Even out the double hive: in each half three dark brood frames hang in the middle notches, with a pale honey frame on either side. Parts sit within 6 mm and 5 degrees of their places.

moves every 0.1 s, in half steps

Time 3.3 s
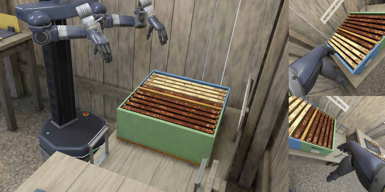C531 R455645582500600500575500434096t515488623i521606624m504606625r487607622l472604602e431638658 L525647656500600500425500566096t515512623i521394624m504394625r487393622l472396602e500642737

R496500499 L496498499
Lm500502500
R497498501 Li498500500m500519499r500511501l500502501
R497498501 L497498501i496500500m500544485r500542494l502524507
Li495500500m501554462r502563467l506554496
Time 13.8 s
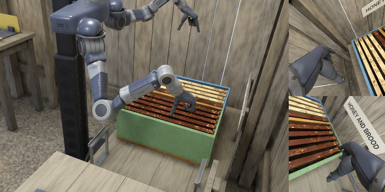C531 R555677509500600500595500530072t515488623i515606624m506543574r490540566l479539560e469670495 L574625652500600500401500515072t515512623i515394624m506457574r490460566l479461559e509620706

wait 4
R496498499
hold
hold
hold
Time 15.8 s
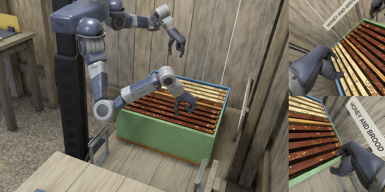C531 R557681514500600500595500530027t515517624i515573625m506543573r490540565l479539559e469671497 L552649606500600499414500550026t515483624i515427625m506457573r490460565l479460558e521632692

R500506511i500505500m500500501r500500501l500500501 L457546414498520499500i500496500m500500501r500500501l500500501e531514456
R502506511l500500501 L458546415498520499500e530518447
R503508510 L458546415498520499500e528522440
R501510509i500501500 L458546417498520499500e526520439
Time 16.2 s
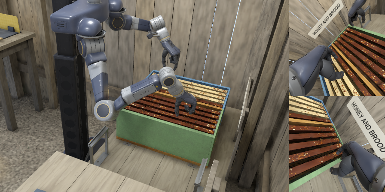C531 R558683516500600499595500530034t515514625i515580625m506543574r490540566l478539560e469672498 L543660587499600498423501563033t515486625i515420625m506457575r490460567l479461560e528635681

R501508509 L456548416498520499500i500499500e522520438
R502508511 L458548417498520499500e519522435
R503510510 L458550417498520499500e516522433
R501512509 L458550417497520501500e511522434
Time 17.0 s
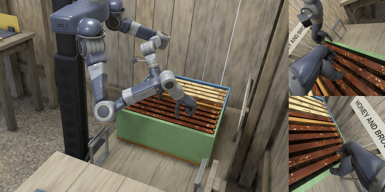C531 R559688519500600500595500530034t515513625i515581625m506543574r490540566l478539560e469675501 L525681552499600497443502582033t515486625i515420625m506457575r490460567l479461560e533644650

R501522509 L464554430498518499500e491524443
R501524509 L470552442498514499500e489522454
R500524506 L480544461498510499500e489518471
R498522506 L489532479e492514487
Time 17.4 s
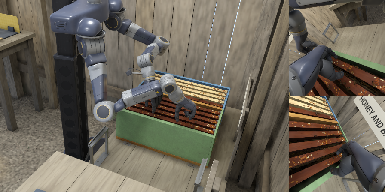C531 R560694520499600499595501530034t515513625i515581625m506543574r490540566l478539560e468676503 L519694538499600497454502589033t515487625i515420625m506457575r490460567l479461560e531648639

R499514504 L494518494497502501500e497508497
Le499504502
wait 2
L499498502
hold
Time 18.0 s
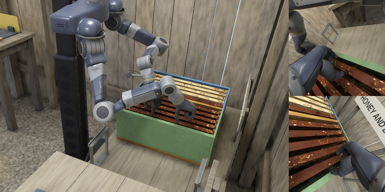C531 R560696521499600499595501530034t515513625i515581625m506543574r490540566l478539560e467677503 L518695538498600496454502589033t515487625i515420625m506457575r490460567l479461560e531649639

R499498504
L499496504
R499496504
hold
R499498502
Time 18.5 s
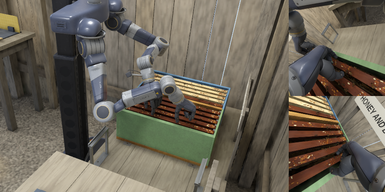C531 R560695521499600499595501530034t515513625i515581625m506543574r490540566l478539560e467677503 L518695538498600496454502589033t515487625i515420625m506457575r490460567l479461560e531649639

hold
R499506502 L497508501
R499520502501500498500 L499522502
R499530504 L499530502
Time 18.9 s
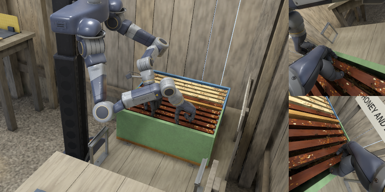C531 R560699521500600499595500530033t516514625i515581625m506543574r490540566l478539560e467678504 L519698538498600496454502589033t515487625i515420625m506457575r490460567l479461560e530651639

R497528503 L499528504
R497520501t500503500i500497500r500500499 L497522503499500497500t500496499i500503500m500500499r500500499
R498516499t500508499i500492500m500500498r500500498l500500498 L497518501t499499500i500500501m500500499
R498514499t499500500i500499500m500501500r499500500l501500500 L498514499t499500500m500499500
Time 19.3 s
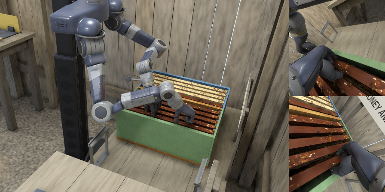C531 R560702521500600499595500530029t515516624i515577625m506543573r490540565l478539559e465680506 L519702538499600495454504588031t516485624i514422626m506457574r490460566l479461560e529653640

Ri500502500m500500501r500500501 Li501499500m500500501
Rm500500501r500500501l500500501
Rt500498500
Rt500506499i500496500 Lt500490499i502510499m500500499l500500499
Rt501517497i501485498m500500497r500500498l500500498 Lt501479496i503520496m500500497r500500497l500500497
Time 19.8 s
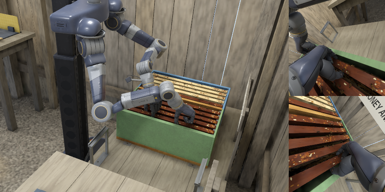C531 R560703521500600499595501530030t515516624i515577625m506544574r490540566l478539560e465680506 L519702538499600495453505588029t515484624i514423625m506457574r490460566l479461560e529654640

Rt502527494i503475494r500500497l501500497 Lt502471493i504529493
Rt503530493i503474493m500500497r500500497 Lt505475493i503527492m500500497r500500497l501500497
Rt504530492i502474492m500500497r500500497l501501497 Lt509478495i503525493m500500497r500500497
Rt507528492m500500497r500500497 Lm500500497l501499498
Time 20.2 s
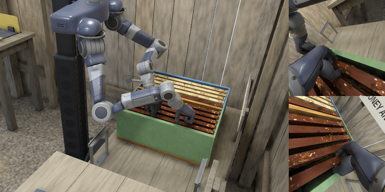C531 R560703522500600499595501530020t510523624i517571625m506544570r490540563l479539556e465680506 L519703538499600494454505589019t509476623i516428625m506457570r491460562l479461556e529654640

Rm500500497r500500497l501501498 Lt511479495m500500497r500500497l500500498
Rt511526493m500500497r500500497l500500498 Lt511479494m500500497l500500498
Lm500500497r500500497l500500498
R497496497m500500497r500501497l500500498 L493498502
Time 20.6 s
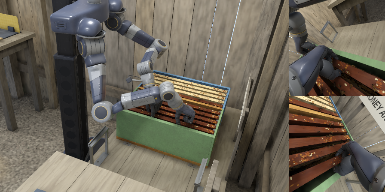C531 R560703522500600499595500531019t509524623i516570625m506544567r490540559l479540554e465680507 L519703538499600495454504589018t510476623i517428625m506456566r491460559l479460553e529654640

R497484497t512526492m500500497l500501498 L496486501t512479494m500500497r499499498l500499498
R497468497500502500500 L496470499e511478493
R496448499t513525492m500501498r499501499l500501499 L496450499t513479494i501523493m500499498r500499499l500499499
R497430501 L496432501i500523493r500498499l500499499
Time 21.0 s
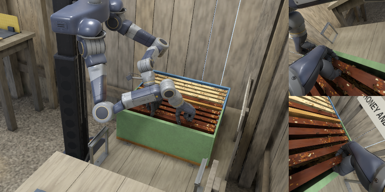C531 R560698521500600499595501532019t509524623i516570625m506544563r490541557l478541552e466678505 L519697538499600496455503589018t511476623i518429625m506456563r490459557l478459551e530650639

R499412502t514526492r500501499l500501499e533464467 L497414503
R499398502e541456462 L499400502t515478493
R499390502e545450463 L499392502
R499394502t515527492i502477493r499501500e546448468 L499396504
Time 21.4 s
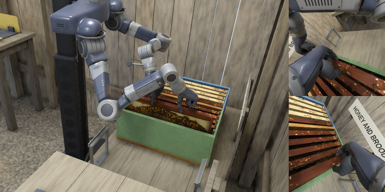C531 R560678521500600499595501532019t510523624i516570625m506545563r490542556l478542551e474670497 L519677538499600496455503589019t511477623i517429625m506456563r490458556l478458551e534641637

R499404504e544450473 L499406504t517477493i501522493m500499500r500499500
R496414499e538454478 L496414499
R494418494t516527492e531454479 L494418494
R489430477e518460479 L489432479
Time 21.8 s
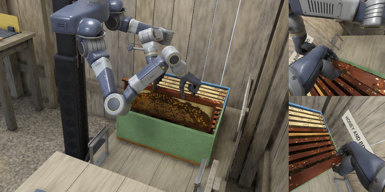C531 R560659520500600499595500532019t510523624i516570625m506545563r489543556l478542551e482659492 L519658537499600496455503589020t511477623i517429625m506455563r490457556l478458551e536630633

R481448457t517527491e500472477 L481448459t518477493
R472466437e481486476 L472466437
R465480419e470496478 L465482421
R460492409e459500477 L460492411
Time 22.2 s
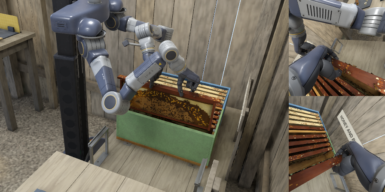C531 R554651507500600499595500532020t511523624i516570625m506545563r489543556l478542551e479655487 L513651524499600496456503590020t512477624i517429625m506455563r490457556l478458551e533624618

R458496404t518528491e455500477 L459496407
R459496402e459498479 L458498404
R458500404e460496481 L458502404
R462510416e462502486 L463512414498494499500
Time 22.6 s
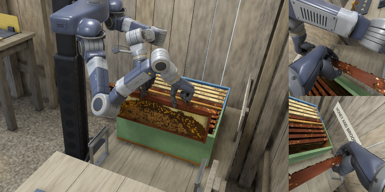C531 R545652485500600500595500532020t511523624i517570625m506545563r489543556l478542551e469655482 L504651502498600497456502590020t512477624i517429625m506455563r490457556l478458551e522620599

R471526434 L471528434
R481536459 L481538459
R492532482 L492534482
R498520499 L499522497
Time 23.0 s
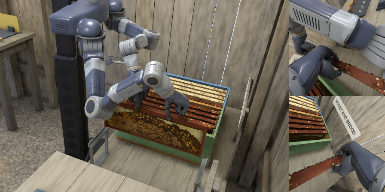C531 R541659474500600500595500532020t511523624i517570625m506545563r489543556l478542551e464658483 L500659491498600496455502590020t512477624i517429625m506455563r490457556l478458551e514622591

R499506504 L499510504
hold
R497494501500506500500
hold
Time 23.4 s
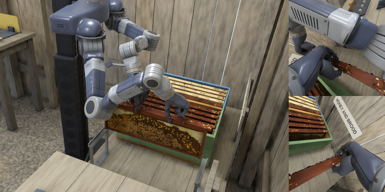C531 R541661474500600499595501532020t511523624i517570625m506545563r489543556l478542551e463659483 L500661491499600496455503589020t512477624i517429625m506455563r490457556l478458551e514624591

hold
R501512504 L501510504
R501532504 L501530504e499510502
R499556504 L501556504e497522501
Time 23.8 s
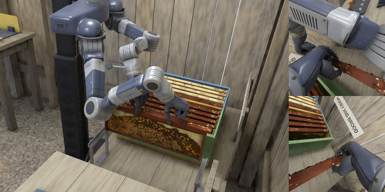C531 R541665474499600500595501532020t511523624i517570625m506545563r489543556l478542551e463661485 L500664491499600496455503589020t512477624i517429625m506455563r490457556l478458551e514625591

R497576501498508499500 L499576504e495536502
R497590501 L499590504e491544501
R499594502 L499594504e489544502
R499588504 L499588504e485542501
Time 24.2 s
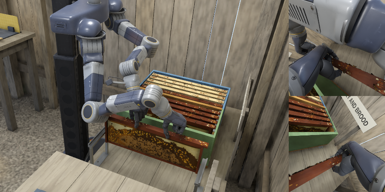C531 R541685474499600499595501531020t511523624i517570625m506545563r489543556l478542551e458671492 L500684491499600496455503589020t512477624i517429625m506455563r490457556l478458551e513634593

R497576503 L497578503e484536498
R497558503 L497558503e484526496
R497540501 L499538502e487518495
R499528502 L499526502e489512496
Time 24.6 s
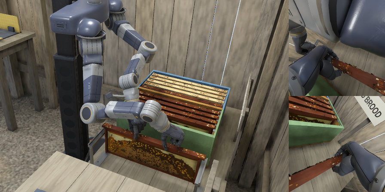C531 R541699474500600499595501531020t511523624i517570625m506545563r489543556l478542551e455676498 L500699491498600496456503590020t512477624i517429625m506455563r490457556l478458551e511641593

R499522504500506500500 L499524504500494500500e489510496
R499518504 L499520504e489508496
R497518503 L497518503e491506497
R497508501 L497508503500492500500
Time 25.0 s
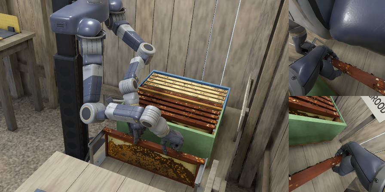C531 R541705474499600499595501531020t511523624i517570625m506545563r489543556l478542551e454677500 L500705491498600496455503589020t512477624i517429625m506455563r490457556l478458551e509643593

L499498502
R499494502
hold
R499498504500502500500t514521494i501483495 L499496504498500499500t513482495i501517495
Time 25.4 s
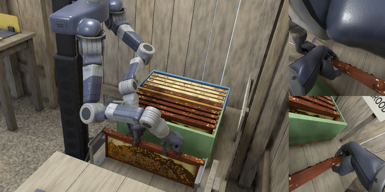C531 R541705474499600499595501531020t511523624i517570625m506545563r489543556l478542551e454678500 L500705491498600496454502589020t512477624i517429625m506455563r490457556l478458551e509643593

R497496501t505507499i499494499 Lt505494499i499506499
R497494501t500499500i500501500 L497494501500496500500t500501500i500499500
Rt500498500i500502500 L497494501t500502500i500498500
R499494502t501497500i500503500 L499492502t501503500i500497500
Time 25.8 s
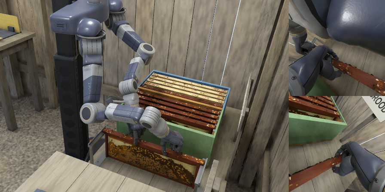C531 R541705474499600500595501531023t510521624i517572625m506545563r489543556l478542551e455677500 L500705491498600496455503589023t510479624i518427625m506455563r490457556l478458551e509643593

R499492504t501496500i500504500 L499492504t501504500i500496500
R499488504t504494500i499506500m500499505r500500503l500498504 L499490504t501503500
R499476502t505495500i498504500m500498507r500499504l500499503 L499478504
R499460504t504505501i498496500m500499510r501498509l501498508 L499462504t504496501i497503500m500502511r500503510l501503509
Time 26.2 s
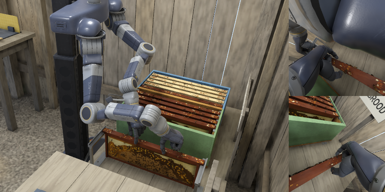C531 R541702474499600499595501530031t513515624i516578625m506543567r490542559l478541553e455677499 L500702491498600496454503589029t511483624i518424625m506455563r490457556l478458551e510642593

R502442513498496499500t502512500i499489500 L502442513501502498500t504495501i497510500
R507430528498494499500t501503500i500498500 L507430528501506498500e534472519
R520440556499488497500t501512498i501489498m500501500r499500500l501500500 L520442556501512498500t501496500i500505500e554480545
R530460581499484497500t500503500i500495500m500501501r500500501l500500501 L530462581501516496500t500496500i500502500e562494569
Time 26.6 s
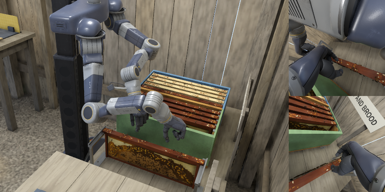C531 R544690480501600498594500535018t516524624i516570625m506543573r490540566l479539559e458674496 L503689497500600496458504591018t515478624i515432626m506457574r490460566l479462560e518638599

R536480594496480499500i499497500m500500501 L534480593501518496500t500496500e561506586
R537492596496480499500t500501500i500498500r500500501l500499500 L535494598502520494500t500498499i500504499e552508591
R535498598497480497500t501514496i502486496m500500498r500500497l500500498 L535500598502522494500t500492498i501510497m500500499r500500498l500499498e544512597
R535498598498480495500t500502500i500498500m500500499r500500499l500500499 L535500598502522494500t500498500i500503500m500500501r499500500l500499500e538506601
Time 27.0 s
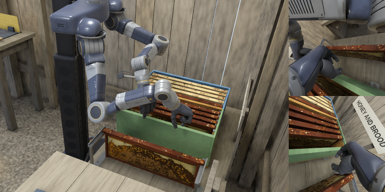C531 R552687501502600496587500548007t516531623i516561624m506543574r490540566l479539559e464674498 L511686518503600496472505596010t515472624i516437624m506457573r490460565l479461559e530639619

R535498598499478496500t500507498i501493498m500500498r500500498l500501499 L534502600502522494500t501493499i501505499m500500499r500500499l500499499
R536496596499478497500t499493502i499508502m500500501r500500502l501500501e538490505 L535500598502520494500t500502501i499494501m500500501r500500501l500500501
R536498596497480497500e540488506 L535500598501520496500i499495501
R536498596498480495500l500500501e542490513 L535500598501520496500
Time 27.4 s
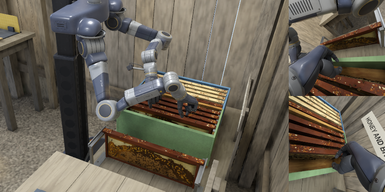C531 R561687522505600495578499562009t515530624i516564625m506543574r490540566l479539559e472673500 L520687539507600496488505599010t515471624i515435625m506457574r490460566l479461559e535640642

R535498598498480495500m500500501e545490516 L536500596500520494500
R535498598498480495500i499501500e549486518 L535500598500522494500t500501500
R536498596498480493500e550484520 L535500598502522494500
R536498596498480493500 L536498596502520494500
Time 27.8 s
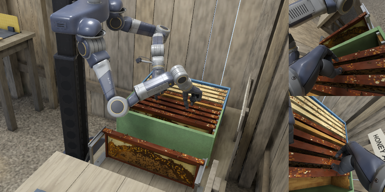C531 R570687543510599494568498573013t515527624i515566625m506544574r490540566l478539560e483670504 L528687560511599495504505600012t515472624i515434625m506457574r490460566l479461560e533638666

R534498595499480496500 L536498596499520496500
R534498595499478496500 L535500598499520496500e458494593
R536498596498478493500 L535500598500520494500
R536500596498480493500 L536500596500522494500
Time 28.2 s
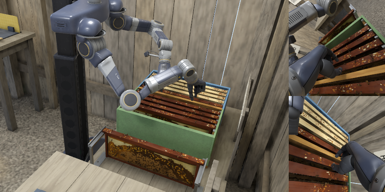C531 R578687564514599494555497584013t515527624i515566625m506544574r490540566l478539560e495665511 L537687582514599492519505598012t515472624i515434625m506457574r490460566l479461560e524637687

R534502593500480494500 L534502593498522493500
R533504591500480494500 L534508593498520493500e447514551
R528516580498484493500 L530520581499518496500e457514538
R523530566500486494500 L523530566499516496500e467518522
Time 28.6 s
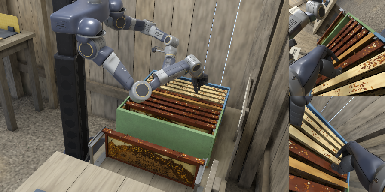C531 R586689584519598496542496591013t515527624i515566625m506544574r490540566l478539560e505659522 L544689601517598488534506594012t515473624i515434625m506457574r490460566l479461560e512641699

R514536537 L514536539501510498500e480518510
R505532515501496498500 L507534517
R499518502501498498500 L501518504503502499500
L498504499
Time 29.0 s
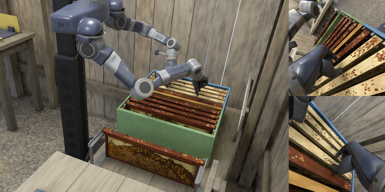C531 R589696590521598497538495592013t515527624i515566625m506544574r490540566l478539560e506660526 L547695607517598487538506592012t515473624i515434625m506457574r490460566l479461560e508644700

R496498499
hold
hold
hold
R497498497 L497498497
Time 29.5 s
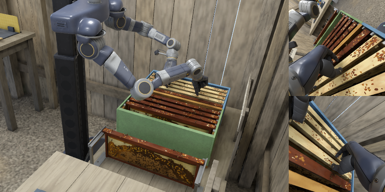C531 R589696590521598497538495592013t515527624i515566625m506544574r490540566l478539560e506660526 L547695607517598487538505592012t515473624i515434625m506457574r490460566l479461560e509644700

R498498495 L498500495
hold
hold
L498498499
hold
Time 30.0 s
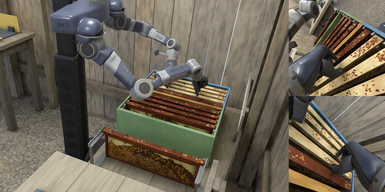C531 R589696590521598497538495592013t515527624i515566625m506544574r490540566l478539560e506660526 L547696607517598487538505592012t515473624i515434625m506457574r490460566l479461560e509644700

R496506499 L498506499
R496520499 L498520499
R498530499 L498528499
R498528499 L498528499
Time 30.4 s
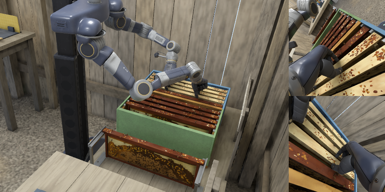C531 R588700589521598497538495592014t515526624i515566625m506544574r490540566l478539560e505661526 L547700607517598487538505592013t515473624i515434626m506457574r490460566l479461560e508646699

R496522499 L498522499
R498516499 L498516499
R499514497 L498514499
Ri500496500 L500514500i500505500
